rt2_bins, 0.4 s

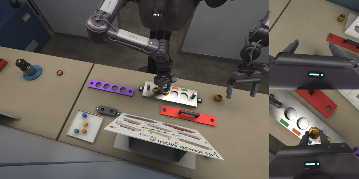R 435 71 51, 27 22 -94, 63 -78 0, 37. L 453 434 136, 65 16 -74, 24 -97 0, 110. Base. Camera 825 -18 767, -45 -12 -88, -17 98 -4

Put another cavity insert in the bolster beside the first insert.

0 128 128 124 128 128 128 133 128 128 128 128 128 128 0 128 128 128
